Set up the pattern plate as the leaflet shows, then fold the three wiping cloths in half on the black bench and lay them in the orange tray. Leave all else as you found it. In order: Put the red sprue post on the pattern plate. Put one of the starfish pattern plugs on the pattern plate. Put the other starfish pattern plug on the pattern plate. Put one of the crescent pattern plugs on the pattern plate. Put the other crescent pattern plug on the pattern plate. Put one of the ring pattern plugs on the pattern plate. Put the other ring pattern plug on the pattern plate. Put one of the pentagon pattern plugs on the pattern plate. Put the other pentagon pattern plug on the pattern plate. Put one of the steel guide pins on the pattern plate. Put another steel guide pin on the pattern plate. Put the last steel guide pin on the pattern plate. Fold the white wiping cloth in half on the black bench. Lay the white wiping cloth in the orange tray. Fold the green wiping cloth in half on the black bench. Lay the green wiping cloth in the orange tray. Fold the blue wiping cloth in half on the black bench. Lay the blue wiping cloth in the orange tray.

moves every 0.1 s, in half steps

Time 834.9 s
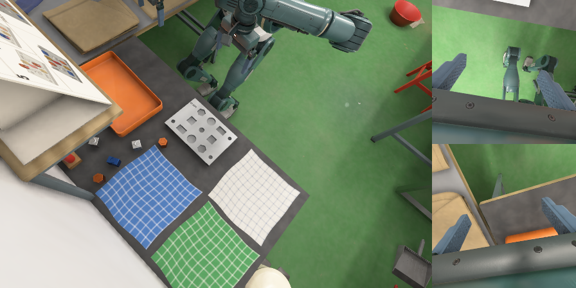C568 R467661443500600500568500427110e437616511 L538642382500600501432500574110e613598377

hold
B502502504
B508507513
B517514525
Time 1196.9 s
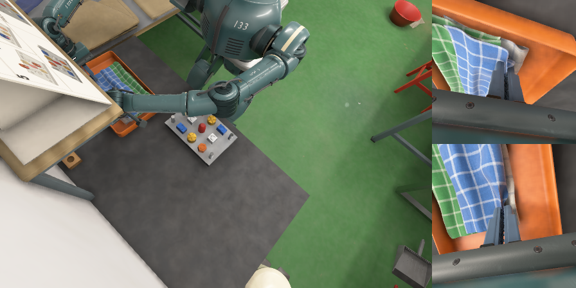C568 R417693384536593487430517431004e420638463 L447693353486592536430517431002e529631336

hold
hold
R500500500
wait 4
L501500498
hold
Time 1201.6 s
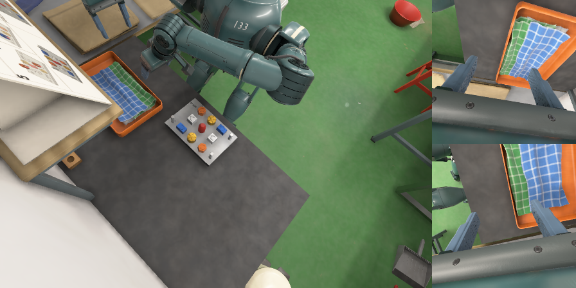C568 R444651407524594476429500430080e426629489 L478652373476594525429500430079e560594328

hold
hold
hold
hold
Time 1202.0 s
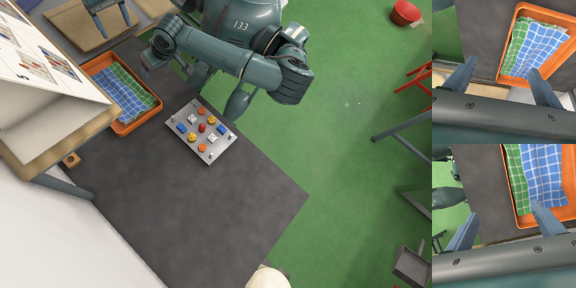C568 R444652407524594476429500430080e426629489 L478652373476594525429500430079e560594328

hold
hold
hold
hold
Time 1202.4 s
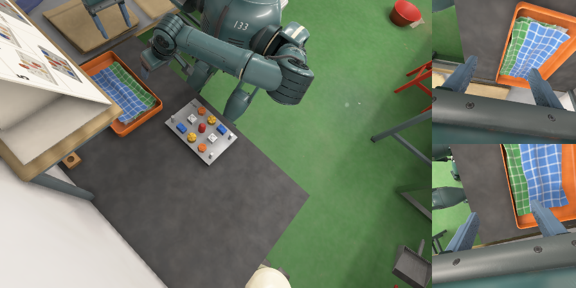C568 R444652407524594476429500430080e426629489 L478652373476594525429500430079e560594328

done
